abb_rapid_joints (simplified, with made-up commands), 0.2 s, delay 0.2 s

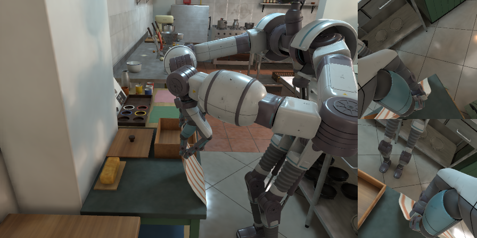R joints 92 9 -81 94 92 -97 -85, 564 163 242, 38 -7 -92, -91 16 -38, 0, tips 21 43 153, 30 59 154, 7 57 152. L joints 79 62 -64 109 88 -107 -145, 597 367 238, 39 -7 -92, 91 -15 39, 0, tips 21 -46 154, 31 -60 154, 6 -57 153. Torso joints 531. Camera 755 1120 727, -15 -89 -43, -99 16 2
T_ROB_R: MoveAbsJ [91.9,8.9,-81.0,93.8,92.0,-96.6,-85.0], v10, fine, tool0;
T_ROB_R: g_MoveTo 0.0;
T_ROB_R: Set_thumb [21.1,42.9,153.4];
T_ROB_R: Set_index [29.5,59.0,153.6];
T_ROB_R: Set_middle [7.1,56.6,152.2];
T_ROB_L: MoveAbsJ [79.1,62.0,-64.2,108.5,87.7,-107.5,-144.8], v10, fine, tool0;
T_ROB_L: g_MoveTo 0.0;
T_ROB_L: Set_thumb [20.8,-45.9,153.7];
T_ROB_L: Set_index [31.1,-60.1,154.2];
T_ROB_L: Set_middle [6.3,-57.4,153.1];
Set_torso [531.5];

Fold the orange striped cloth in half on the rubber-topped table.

T_ROB_R: MoveAbsJ [91.8,8.0,-81.2,80.0,91.5,-96.4,-97.4], v300, fine, tool0;
T_ROB_R: Set_thumb [24.5,73.9,141.0];
T_ROB_R: Set_index [28.5,41.3,145.0];
T_ROB_R: Set_middle [7.1,50.5,148.8];
T_ROB_L: MoveAbsJ [86.5,52.9,-73.2,93.1,86.4,-105.5,-150.3], v400, fine, tool0;
T_ROB_L: g_MoveTo 0.1;
T_ROB_L: Set_thumb [25.2,-78.0,140.0];
T_ROB_L: Set_index [27.8,-40.9,145.0];
T_ROB_L: Set_middle [6.9,-50.3,149.3];
